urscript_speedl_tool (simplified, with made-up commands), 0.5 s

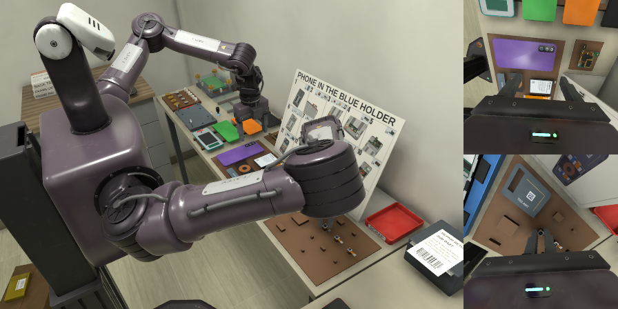R 172 692 614, 0 100 0, 95 0 -31, 12. L 4 626 984, 0 100 0, 89 1 46, 81. Base. Camera 723, -7 58 81, 99 11 0

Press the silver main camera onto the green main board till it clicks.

right: speedl(in_tool([0.000, 0.000, 0.003, 0.00, 0.00, 0.00]), a=5)
right: rq_move(238)
left: speedl(in_tool([0.000, 0.000, 0.000, 0.00, 0.00, 0.00]), a=5)
left: rq_move(67)
set_base([0.000, 0.000, 0.000])
